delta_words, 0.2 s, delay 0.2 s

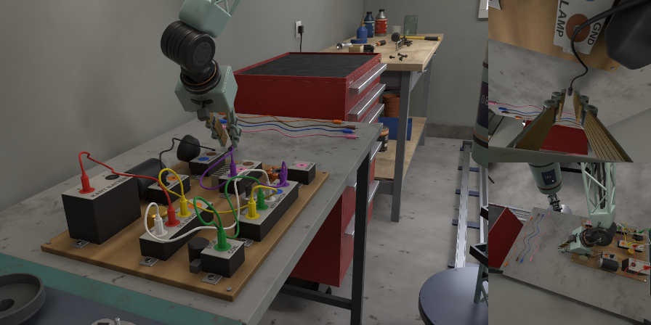R -58 355 1165, 18 77 61, -96 0 29, 22. Base. Camera 397, -2 34 94, 100 5 0

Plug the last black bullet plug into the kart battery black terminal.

R right 2 down 11 away 5 tipaway 0 B500500500
